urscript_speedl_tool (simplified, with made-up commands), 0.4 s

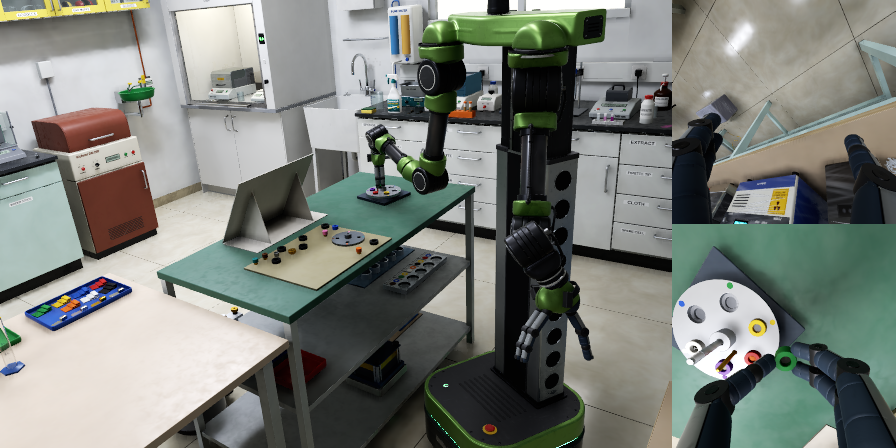R 117 755 2306, 0 100 0, -2 0 -100, 15, tips 0 -16 145, 12 16 147, -12 15 146. L 385 721 983, -12 93 -35, 97 19 16, 126, tips 0 75 145, 12 -74 147, -12 -74 147. Base. Camera 848, -4 37 93, 100 9 0

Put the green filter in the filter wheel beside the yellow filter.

right: speedl(in_tool([0.115, -0.123, 0.061, -0.01, -0.01, 0.06]), a=5)
right: rq_move(254)
right: set_thumb([0.000, 0.003, -0.002])
right: set_index([0.000, 0.000, 0.000])
right: set_middle([0.000, -0.003, -0.002])
left: speedl(in_tool([0.000, 0.000, 0.000, 0.00, 0.00, 0.00]), a=5)
left: rq_move(0)
left: set_thumb([0.000, 0.000, 0.000])
left: set_index([0.000, 0.000, 0.000])
left: set_middle([0.000, 0.000, 0.000])
set_base([0.000, 0.000, 0.000])
